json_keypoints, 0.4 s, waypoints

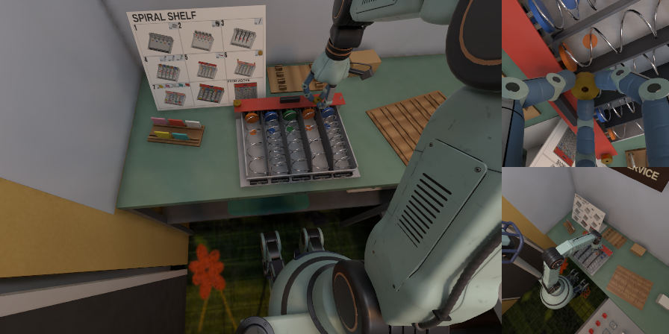R 468 -41 140, -1 0 -100, -56 83 1, 21, tips 0 -19 145, 16 9 144, -15 9 144. Base. Camera 40 205 602, 42 -4 -90, -9 -100 0
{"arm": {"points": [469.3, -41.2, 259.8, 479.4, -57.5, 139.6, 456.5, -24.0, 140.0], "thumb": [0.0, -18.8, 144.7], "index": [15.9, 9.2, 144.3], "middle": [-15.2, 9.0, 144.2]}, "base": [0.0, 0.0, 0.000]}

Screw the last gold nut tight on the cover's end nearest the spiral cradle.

{"arm": {"points": [519.4, -142.5, 246.7, 529.8, -150.2, 126.7, 508.7, -135.1, 126.7], "thumb": [0.0, 3.6, 132.2], "index": [-9.3, -5.8, 127.1], "middle": [10.6, -5.3, 126.2]}, "base": [0.3, -0.5, 0.000]}
